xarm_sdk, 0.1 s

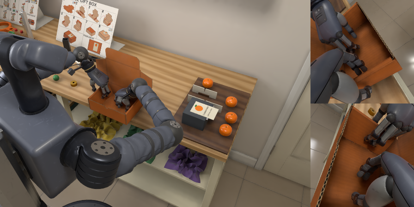R 499 136 817, 0 0 -100, 6 100 0, 33, tips 15 22 124, 23 69 125, 6 70 124, -10 41 62, -22 40 56. L 470 274 845, -2 9 -100, -24 97 10, 30, tips 16 -28 123, 24 -72 125, 7 -73 125, -10 -41 62, -21 -39 56. Base. Camera -170 -604 1815, 56 45 -70, 64 -77 2
right.set_servo_cartesian([498.7, 136.3, 816.9, 179.7, 0.0, 176.8])
right.set_gripper_position(291)
right.move_thumb(15.5, 21.7, 123.7)
right.move_index(22.9, 68.6, 124.9)
right.move_middle(6.0, 70.5, 124.4)
right.move_ring(-9.7, 40.6, 61.9)
right.move_little(-21.6, 39.6, 56.0)
left.set_servo_cartesian([470.3, 274.1, 845.2, 174.5, 0.3, -166.1])
left.set_gripper_position(268)
left.move_thumb(15.9, -27.5, 123.1)
left.move_index(23.8, -72.5, 125.0)
left.move_middle(6.6, -73.2, 124.9)
left.move_ring(-9.6, -40.6, 62.4)
left.move_little(-21.0, -39.4, 56.5)
base.move(0.0, 0.0, 0.0)

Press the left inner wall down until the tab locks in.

right.set_servo_cartesian([498.2, 134.9, 801.9, 179.9, -0.1, 176.9])
right.set_gripper_position(272)
right.move_thumb(15.4, 25.1, 123.7)
right.move_index(23.1, 70.0, 125.0)
right.move_middle(6.0, 70.6, 124.4)
right.move_ring(-9.7, 40.6, 61.7)
right.move_little(-21.3, 39.6, 55.9)
left.set_servo_cartesian([471.5, 276.8, 842.9, 174.2, 0.2, -166.0])
left.set_gripper_position(220)
left.move_thumb(15.8, -28.9, 123.1)
left.move_index(23.7, -69.8, 124.9)
left.move_middle(6.6, -69.6, 124.0)
left.move_ring(-9.7, -40.8, 62.4)
left.move_little(-21.0, -40.1, 55.9)
